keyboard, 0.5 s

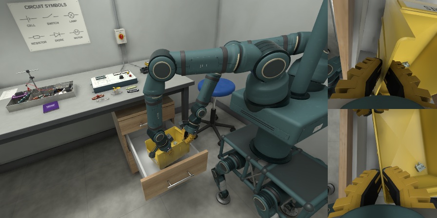R 81 686 728, -39 90 -21, -57 -6 82, 1. L -22 695 657, 28 92 27, -59 -6 81, 1. Camera 1197, -4 53 85, 100 7 0

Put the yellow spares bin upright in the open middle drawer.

R> d1 f65 x1 L> f66 x1
